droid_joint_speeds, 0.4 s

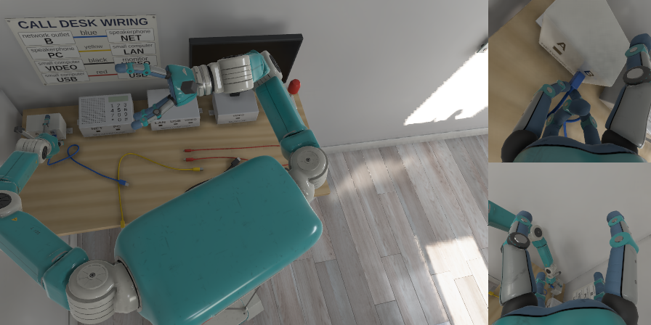R joints 84 30 -20 128 66 -64 134, 306 51 630, 26 96 -7, 96 -27 -4, 126, tips 0 -73 123, 72 0 123, 0 72 123, -72 0 123. L joints 71 41 -97 57 -92 23 16, 667 267 41, 54 -21 -81, 76 -29 58, 63, tips 0 93 110, 8 0 124, 0 17 79, -8 0 124. Torso joints 484. Base. Camera -116 159 1196, 30 -35 -89, -54 -83 15

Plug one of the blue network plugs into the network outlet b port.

[0.00, 0.00, 0.00, 0.00, 0.00, 0.00, -0.01, 0.00, 0.000, 0.000, 0.000, 0.000, 0.000, 0.000, 0.000, 0.000, 0.000, 0.000, 0.000, 0.000, -0.01, -0.01, 0.01, -0.03, 0.02, 0.00, -0.03, 0.50, 0.000, 0.000, 0.000, 0.046, 0.000, 0.012, 0.000, 0.000, 0.000, -0.044, 0.000, 0.011, 0.000, 0.000, 0.000, 0.000]
